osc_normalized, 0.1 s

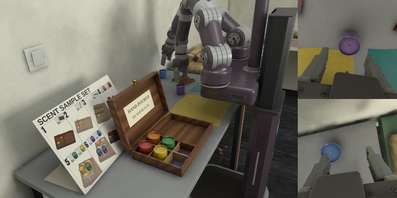R 555 -303 114, 33 -16 -93, -6 -99 15, 73. L 338 -75 103, 1 0 -100, -18 -98 0, 73. Base. Camera -223 1147 650, 49 -75 -45, -85 -52 -6

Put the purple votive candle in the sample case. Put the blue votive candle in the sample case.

[-0.003, 0.030, -0.012, 0.035, 0.033, 0.018, -0.55, 0.000, 0.000, 0.000, 0.000, 0.000, 0.000, -0.55, 0.000, 0.000, 0.000]
